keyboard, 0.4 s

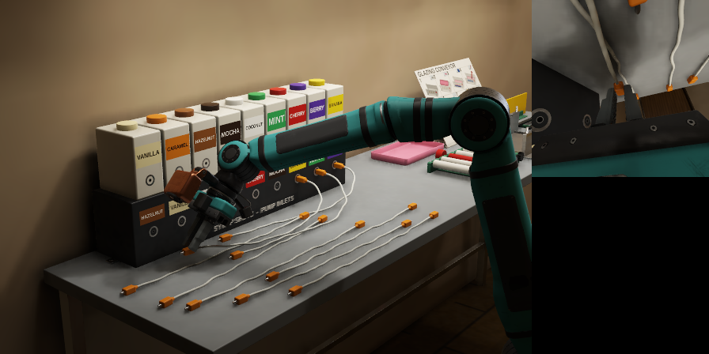R -181 647 1564, -50 76 -42, 64 0 -77, 14. Camera 700, 0 30 95, 100 2 0

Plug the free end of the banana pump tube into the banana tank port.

> d70 r31 w81 e12 x6
